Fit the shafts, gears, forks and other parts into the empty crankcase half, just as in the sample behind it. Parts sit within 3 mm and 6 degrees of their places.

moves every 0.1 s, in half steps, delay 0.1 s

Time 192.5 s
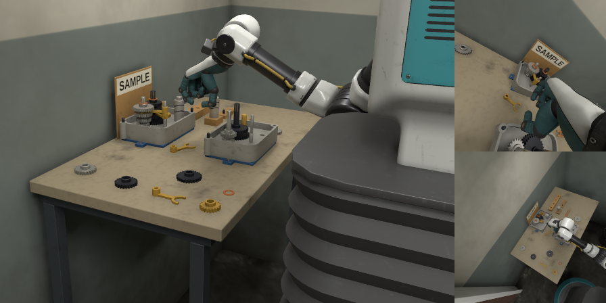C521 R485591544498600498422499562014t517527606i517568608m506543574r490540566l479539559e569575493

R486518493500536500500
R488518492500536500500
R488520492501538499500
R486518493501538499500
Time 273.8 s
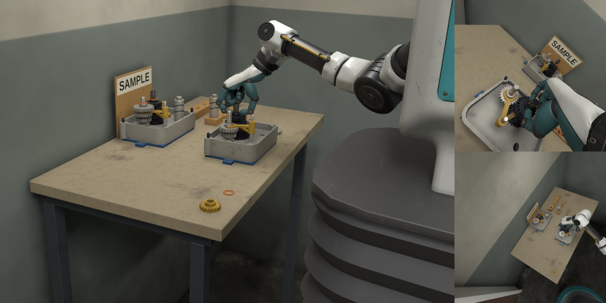C521 R510597553498600493401499515008t520530607i519562609m506545563r490543556l478542551e584557492

Rt500496500i500504500
hold
hold
R502494496t499501500i499501500m500499503r500499502l500499502
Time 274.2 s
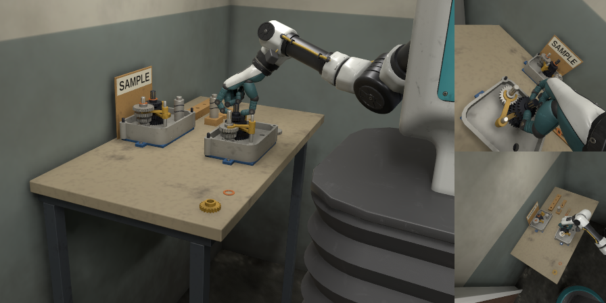C521 R510597553498600493401499515014t520527607i519566609m506545563r490543556l478542551e584557492

Ri499500499m500499506r500498504l500499503
Rt499501499i499500499m500498507r500499503
R500482497t498496499i499504499m500500506r500499506l501498505
R500454497t498496500m500500505l501500503
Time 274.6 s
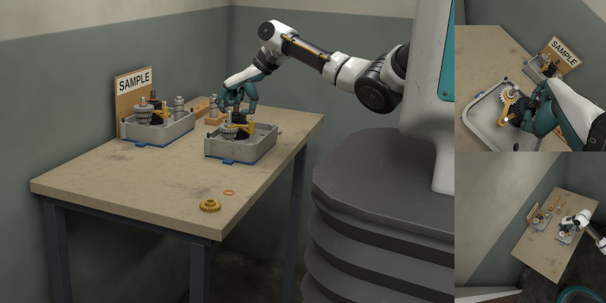C521 R510596553498600493401499515012t519528606i518566608m506543569r490542560l478541554e584557492

R498438480500494500500m500501504r500499505l500500503
R495442449500486500500i499501500l500500502
R491468417500480500500
R488496401499474499500r500500501
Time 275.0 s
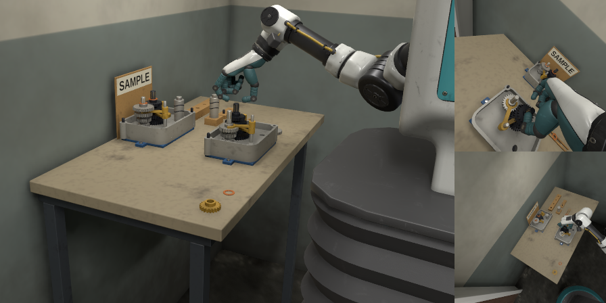C521 R509586544498600494400499507018t517524607i517570608m506544574r490540565l478540558e588557492

R487518394499472499500l501500501
R485524393497472500500
R484526391497472500500
R485524393497472500500l500499501
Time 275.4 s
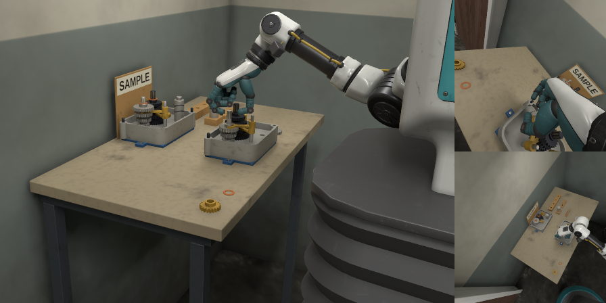C521 R506591522500600492401499487018t517524607i517570608m506544574r490540566l479540559e590565485

R485522393499472499500
R485522393499472499500
R485524393500472500500
R485524396500472500500
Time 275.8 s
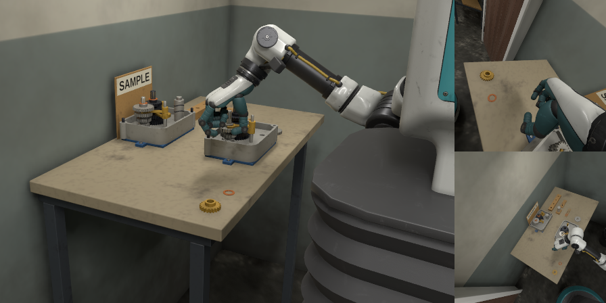C521 R503596500502600492406500467018t517524607i517570608m506544574r490540566l478539560e587574474

R485524393497472500500
R487522394497472500500
R485526396499472499500
R484528397499472499500
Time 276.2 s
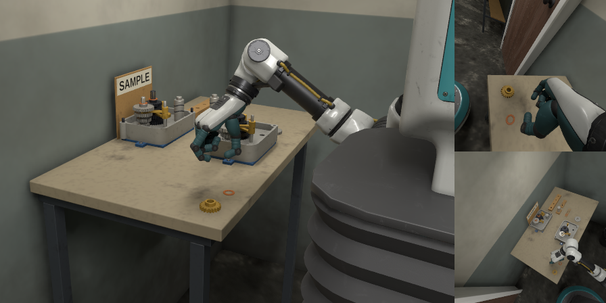C521 R500602478504600492414499449018t517524607i517570608m506544574r490540566l478539560e579582457

R487536413499476499500
R494544444500486500500
R497540473500494500500
R499520490500498500500
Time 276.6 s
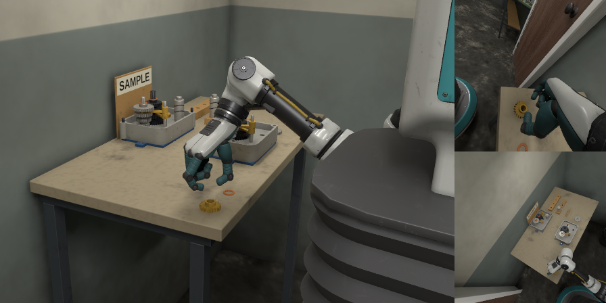C521 R498611466506600492421500439018t517524607i517570608m506544574r490540566l478539560e574585443

R500502497
hold
hold
hold
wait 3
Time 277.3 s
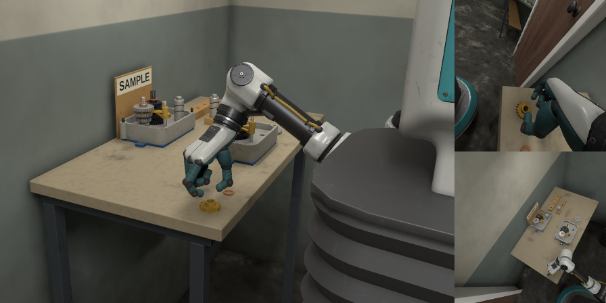C521 R498611466506600492421500439018t517524607i517570608m506544574r490540566l478539560e574585443

hold
R501498499
R501500499
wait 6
R501512499
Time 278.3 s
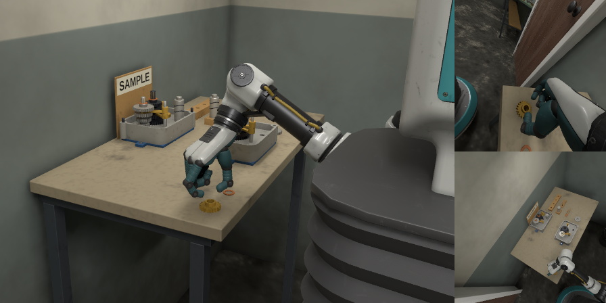C521 R498612466506600492421500439018t517524607i517570608m506544574r490540566l478539560e575585443

R500526500501498499500
R501528499
R499516499
R500508497500500500500
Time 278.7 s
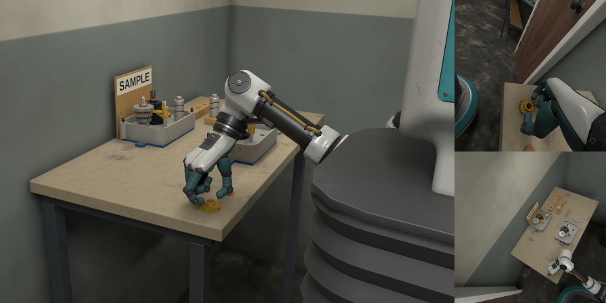C521 R498617466506600492422500438018t517524607i517570608m506544574r490540566l478539560e575585442

hold
hold
hold
Rt501505500i501495500
R501498499
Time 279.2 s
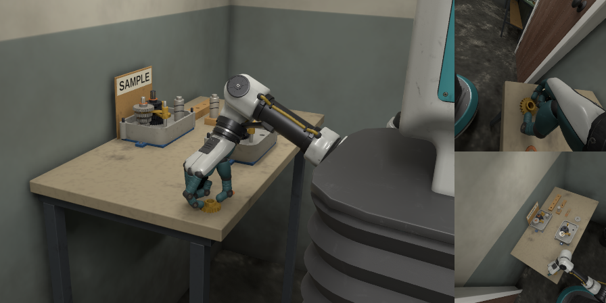C521 R498617466506600492422500438017t517525607i517569608m506544574r490540566l478539560e575585442

Ri501495500
Ri500495500
R499498499t500501500i500495500
Rt500502500i500501500
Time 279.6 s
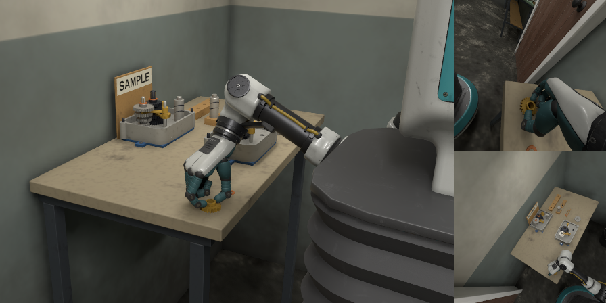C521 R498618466506600492422500438010t518529607i518564608m506544574r490540566l478539560e575585442

Rt500501499i501497499
Rt501509496i502491495m500500498r500500498l501501498
Rt501515492i503483491m500500497r500500497
Rt501517491i503483490m500500497l501501497
Rt502519491i504481490m500500497r500500497
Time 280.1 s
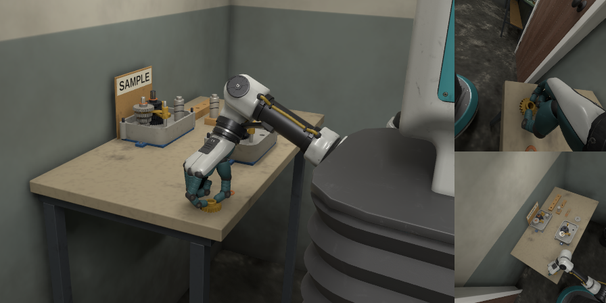C521 R498618466506600492422500438008t518530606i518562607m506544572r490540564l479540558e575585442

Rt501515493i503485492m500500497r500500497l500500498
R500494497t501510496i502489495m500500497l500500498
R500486497m500500497r500500497l500500498
R500470497t500508496i500490495m500500497l500501498
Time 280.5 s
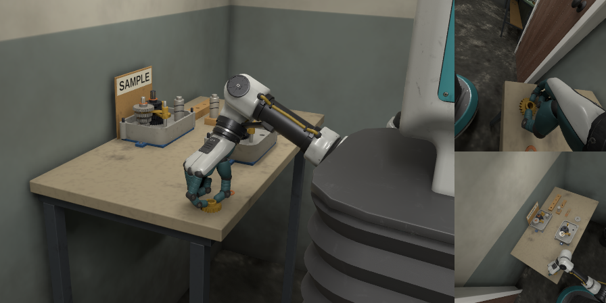C521 R498617466506599492421500438008t518530607i519562608m506544568r490540561l479540555e575585442

R500460497m500500497r500501497l500501498
R501470499m500500497r500501497l500501498
R501486499t500510495i502488494l500501498
Rt501512494i503487493m500501498r500501498l500501498
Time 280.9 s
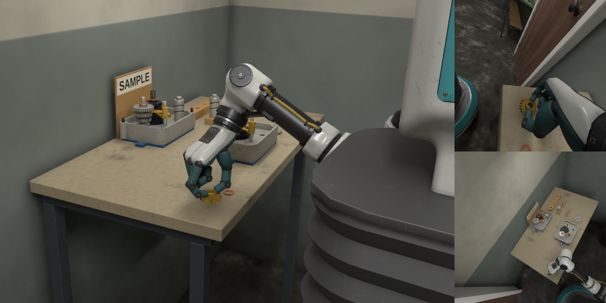C521 R498612466506600492421500438008t518530607i518562608m507544564r490541557l478541552e574585443

Rt501514493i503485491
R500496497t501516492i503483490r500501499
R502484506500504500500t502518490i504481488r500501499
R504464520501510501500
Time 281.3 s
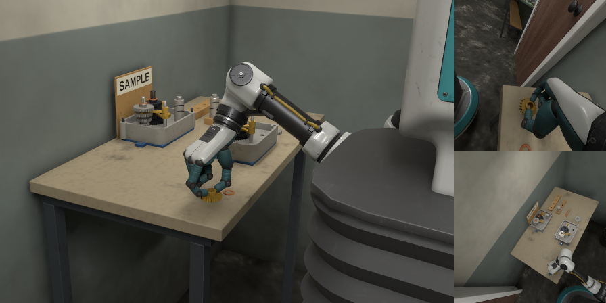C521 R498612466506600492422500438008t518530607i518562608m506545563r490542556l478542551e574585443

R509450543503518503500t501519490i501480487
R513450566504528504500
R515458580505534506500
R518466583505536506500
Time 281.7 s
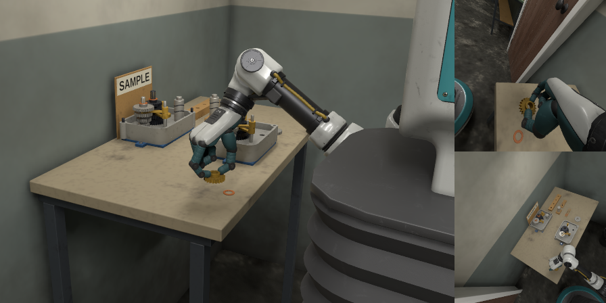C521 R500602477503600494413499451008t518531607i519562609m506545563r490543556l478542551e581583456

R516470582505536506500
R516472582505536506500
R516472582507536507500
R518472583507536507500
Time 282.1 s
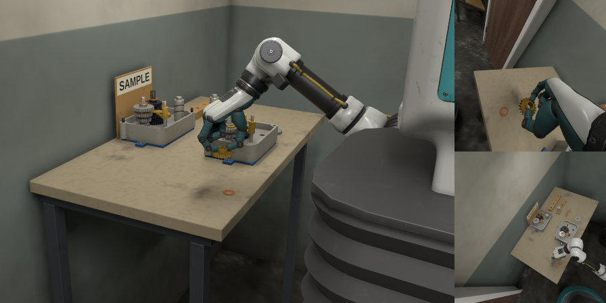C521 R503597495497600497403497476008t518531607i519562609m506545563r490543556l478542551e592578469

R516472585507536505500
R516472585507534505500
R515470583507536507500
R516472582507536507500
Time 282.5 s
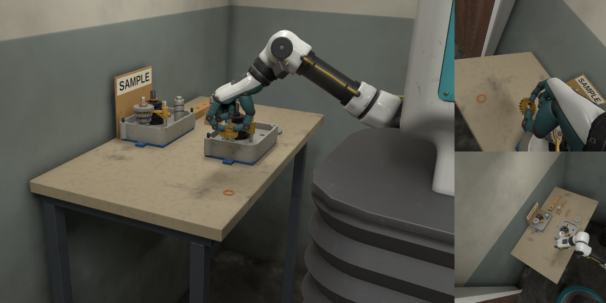C521 R506592511494600502400494498008t518531607i519562609m506545563r490543556l478542551e598573477

R516472582505536506500
R516472585507536505500
R515472583507536505500
R513472582507536505500t503520490
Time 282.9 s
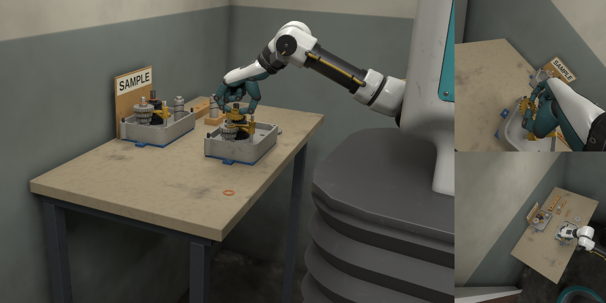C521 R510586532490599509404488527008t518531607i519562609m506545563r490543556l478542551e603566485

R515472583505536506500
R515472583507536507500
R516474582508536506500
R516482582507536505500
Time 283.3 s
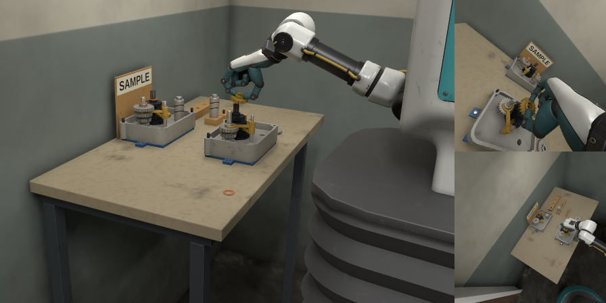C521 R513581550489598515415483550008t519530607i519562609m506545563r490543556l478542551e601562488

R514504579507534505500
R513534572507532505500
R509554553505524503500
R505562527503514503500
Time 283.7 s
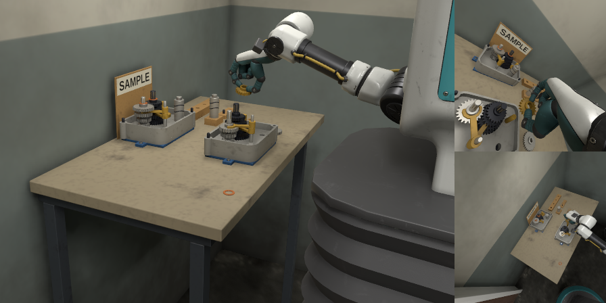C521 R515583565490597520428478566008t519530607i519562609m506545563r490543556l478542551e596563488

R501546507
R501524499
hold
hold
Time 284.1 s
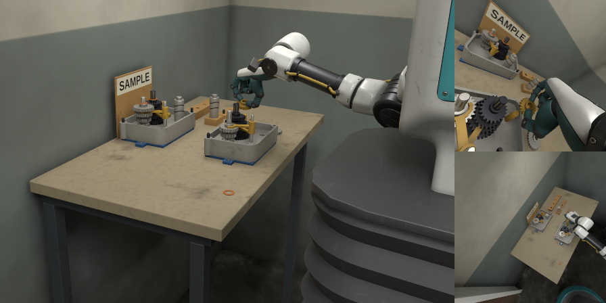C521 R516593570490597522433477570008t519530607i519562609m506545563r490543556l478542551e593566485

hold
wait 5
R502492496
hold
hold
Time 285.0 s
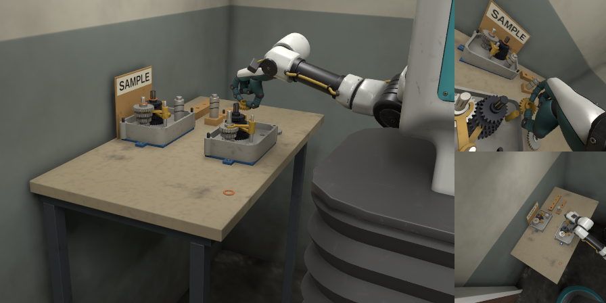C521 R516593570490597522433477570008t519530607i519562609m506545563r490543556l478542551e593566485

hold
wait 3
R499502487502502496500
R500508476503506492500
R500512473502506490500
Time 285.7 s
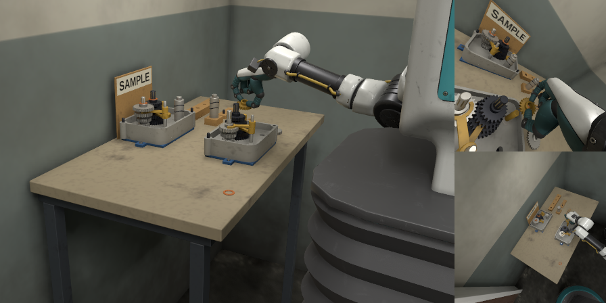C521 R516594568492597523433478571008t519530607i519562609m506545563r490543556l478542551e592567484

R501512477502504493500
R501510486502502496500
R502508493
R501502499
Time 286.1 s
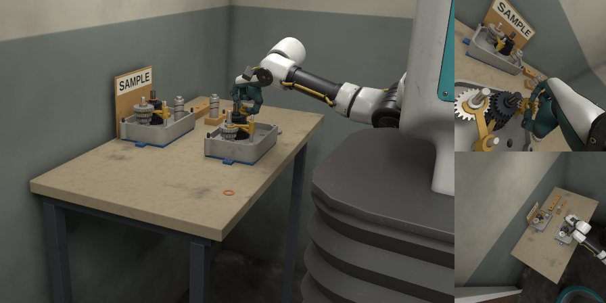C521 R516597565497597524434480572008t519530607i519562609m506545563r490543556l478542551e591569481

R501500501497500500500
R500500503486500499500
R501500504472500501500
R501498504464500502500
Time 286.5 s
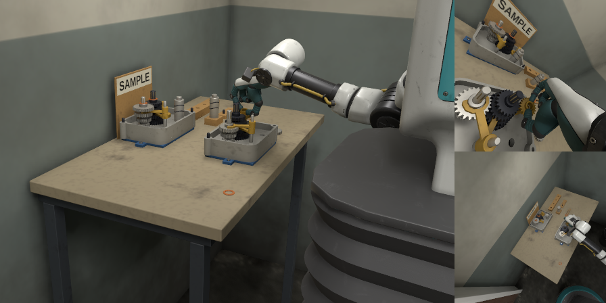C521 R516598565497598517434485574008t519530607i519562609m506545563r490543556l478542551e589567484

R501498504464500502500
R501496501477500501500
R500496497
hold
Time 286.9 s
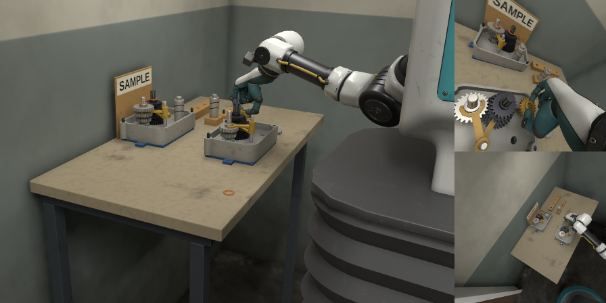C521 R516599566496600497434499575008t519530607i519562609m506545563r490543556l478542551e586562488

hold
R500514497
R501532499
R501538499
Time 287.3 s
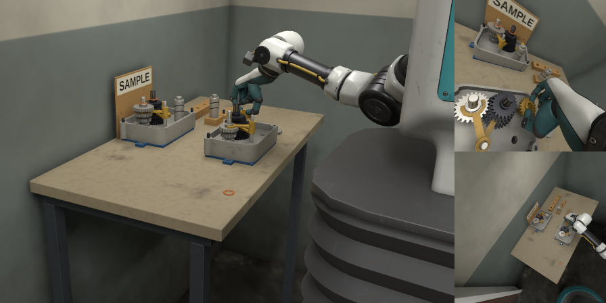C521 R516601566496600497434499575008t519530607i519562609m506545563r490543556l478542551e585563487

R501532499499500501500
R500522497
R500512497
R500504497
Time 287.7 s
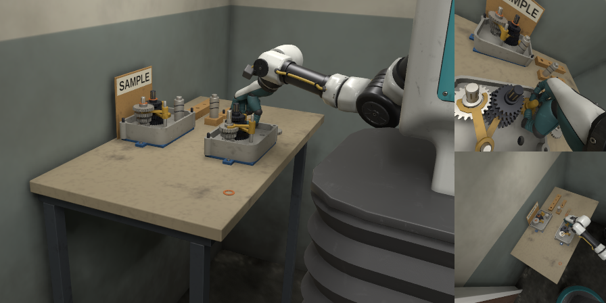C521 R516608566495600496434500575008t519530607i519562609m506545563r490543556l478542551e584564486

hold
hold
Rt501510495i501489494
R501496499t500500501i500499500
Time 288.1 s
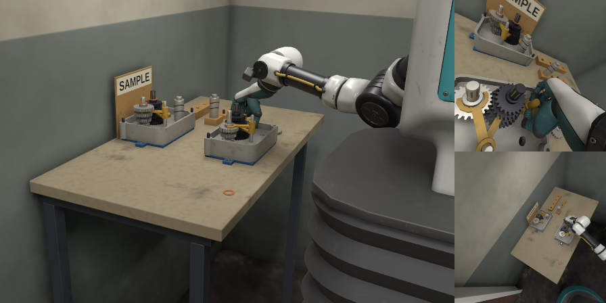C521 R516609566495600496434500575008t519530607i519562609m506545563r490543556l478542551e584564486

Rt500498500i500502500
Rt499496501i500504500
hold
Rt500498500
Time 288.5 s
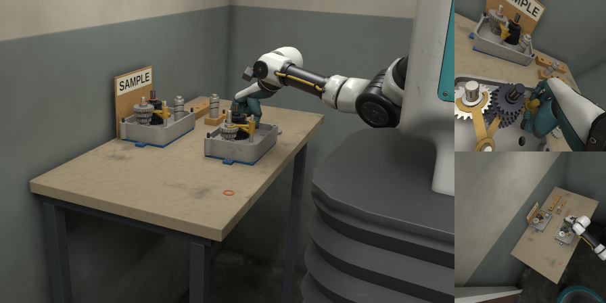C521 R516609566495600496434500575013t519527607i519565609m506545563r490543556l478542551e584564486

R502496496t500499499
Rt500499499
Rt500501500
hold
R500478497t499495500i499508499m500499505r500498503l500499501
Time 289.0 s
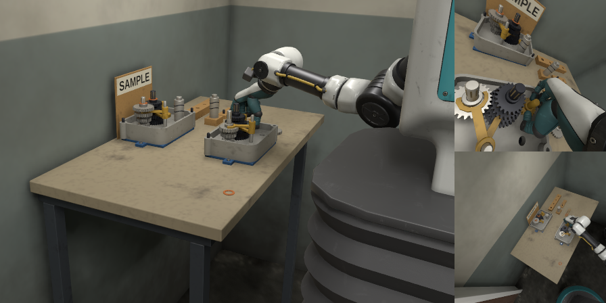C521 R516609566495600496434500575014t519527607i519566609m506545563r490543556l478542551e584564486

R500448497t498494500i498507499m500498507r500498506l501498505
R499418487501498499500t498495499m500498508r500499505l500498504
R497398473501492499500m500500506r500499503l501498506
R495406449500482500500m500501504r500501504
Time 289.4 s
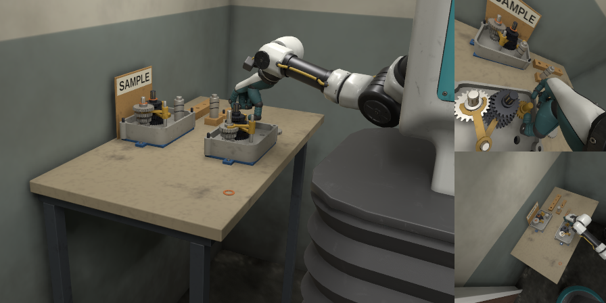C521 R516597564496600497433499574021t517521607i517572608m506543570r490541561l478540555e588562488

R492428419500472500500m500501503l501500504
R489462397501466499500r500501503l500500502
R487490386501462499500
R487508383501460499500r500499501
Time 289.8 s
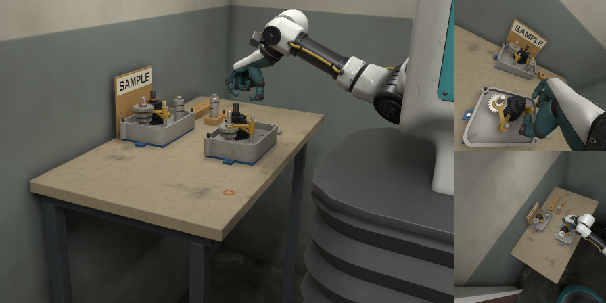C521 R514585548497600498420499560022t517521606i517572608m506544574r490541564l479539559e597564487

R486518382501458499500
R486520384500460497500r500499501
R485522383499460499500
R484520386500460500500
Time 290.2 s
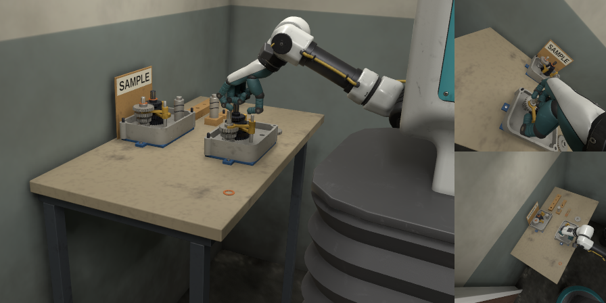C521 R512589524499600499406499535022t517521606i517572608m506544574r490540566l478539559e600571480

R485520383501460499500
R486524384501460499500
R487532389501462499500
R489550400501466499500
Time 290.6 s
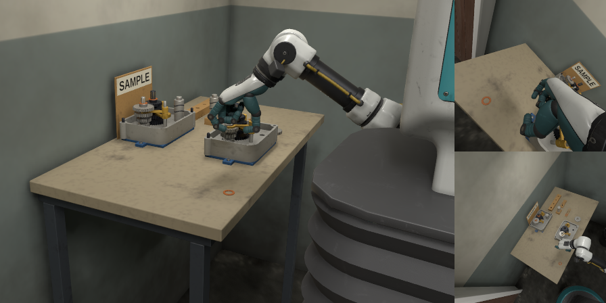C521 R509595500500600500400500506022t517521606i517572608m506544574r491540566l478539559e596580464

R488570414500470500500
R492578440500478500500
R496574466500488500500
R500554484
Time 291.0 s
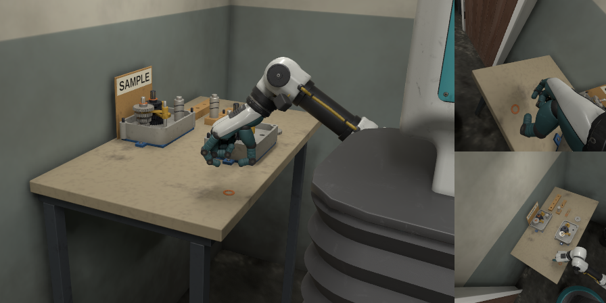C521 R507609485500600501401500487022t517521606i517572608m506544574r491540566l478539559e594586448

R500524494
hold
R499498499
hold
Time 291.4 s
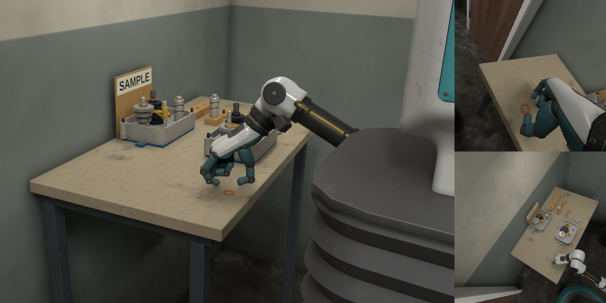C521 R507615484500600500401500487022t517521606i517572608m506544574r491540566l478539559e594587447

hold
hold
hold
hold
hold
hold
R500498500
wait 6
R500510497
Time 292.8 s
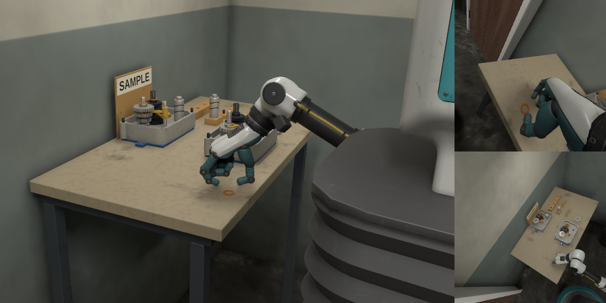C521 R507615484500600500401500487022t517521606i517572608m506544574r491540566l478539559e594587447

R500520497499498499500
R500522497
R499514499
R499508499
